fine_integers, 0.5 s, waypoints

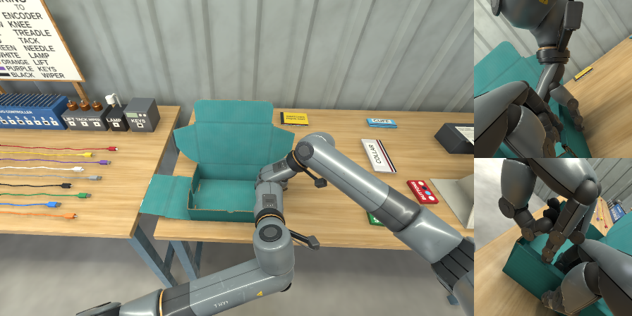R 532 -107 44, 0 -1 -100, 1 100 -1, 9, tips 16 33 124, 25 58 122, 6 58 120, -14 62 121. L 486 -96 91, 49 -3 -87, -87 3 -50, 0, tips 24 -44 81, 24 -50 125, 6 -44 75, -13 -40 67. Base. Head 0 46. Camera 129 0 627, 70 0 -72, 0 -100 0
53247,-10700,4433,104,31375,-87,896,1615,3286,12397,2458,5823,12196,560,5841,12028,-1389,6179,12124,48612,-9601,9071,-19059,19734,-5396,0,2389,-4366,8058,2374,-5013,12479,560,-4369,7493,-1309,-4020,6699,0,0,0,-14,8025

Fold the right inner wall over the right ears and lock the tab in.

53363,-10713,4307,102,31381,-98,691,1632,3380,12394,2472,5773,12114,560,5528,12025,-1350,6135,12161,47803,-8254,12181,-19024,20113,-4849,0,2393,-4391,7990,2301,-3851,11955,560,-4363,7537,-1297,-3955,6722,2,0,-5,-19,8022
